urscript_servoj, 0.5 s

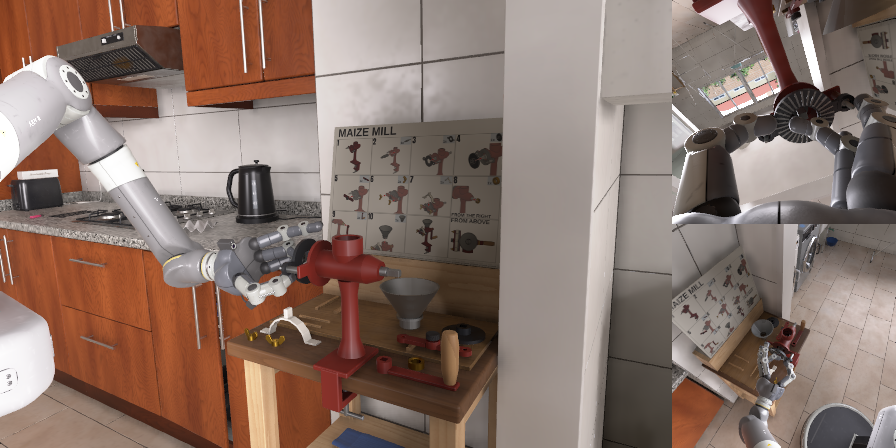R joints -49 61 -25 103 -92 98 60, 577 -19 158, 23 -97 5, 87 23 43, 15, tips 0 -21 159, 30 99 174, 0 16 162, -30 94 176. Torso joints 795. Base. Camera 9 -628 389, 73 66 -18, 66 -75 -4
servoj([-0.8616, 1.0564, -0.4332, 1.8047, -1.6027, 1.7018, 1.0452])
rq_move(231)
set_thumb([0.000, -0.021, 0.159])
set_index([0.030, 0.099, 0.174])
set_middle([0.000, 0.016, 0.162])
set_ring([-0.030, 0.094, 0.176])
set_torso([0.795])
set_base([0.000, 0.000, 0.0000])

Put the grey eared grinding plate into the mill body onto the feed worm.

servoj([-0.8600, 1.0555, -0.4336, 1.8078, -1.6039, 1.6987, 1.0498])
rq_move(230)
set_thumb([0.000, -0.023, 0.159])
set_index([0.030, 0.098, 0.175])
set_middle([0.000, 0.018, 0.162])
set_ring([-0.030, 0.095, 0.176])
set_base([0.000, 0.000, -0.0005])
